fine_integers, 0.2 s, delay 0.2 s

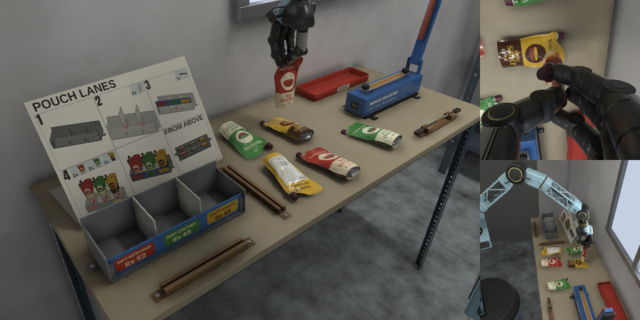R 806 -340 231, 16 -5 -99, 94 -28 16, 0, tips 0 -5 174, 30 -2 175, 0 17 183, -30 -1 175. Base. Camera 197 632 642, 52 -64 -56, -78 -63 0
80572,-33998,23135,24124,17939,1480,0,0,-512,17378,3034,-248,17520,0,1680,18258,-3034,-148,17506,0,0,0

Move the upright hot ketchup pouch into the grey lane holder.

79968,-22548,25007,23969,18095,1514,43,0,499,16850,3034,-401,17452,0,-303,17450,-3034,-316,17453,1,1,-3
